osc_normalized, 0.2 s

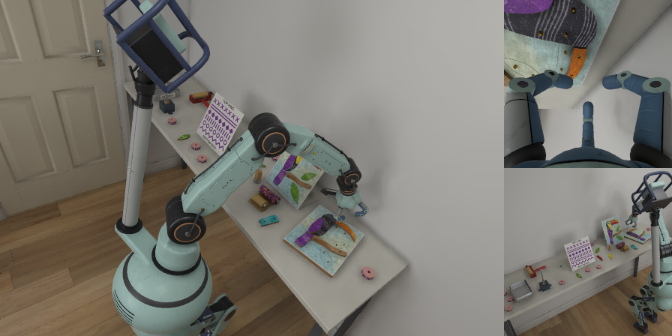R 518 -322 92, 33 -20 -92, 92 -14 36, 47, tips 0 -32 133, 27 16 132, -27 16 133. Base. Camera -470 -531 981, 63 46 -63, 67 -72 15

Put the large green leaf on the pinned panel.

[-0.075, 0.178, 0.224, -0.064, -0.188, -0.025, 0.33, 0.000, 0.000, 0.000, 0.000, 0.000, 0.000, 0.000, 0.000, 0.000, 0.000, 0.000, 0.000]
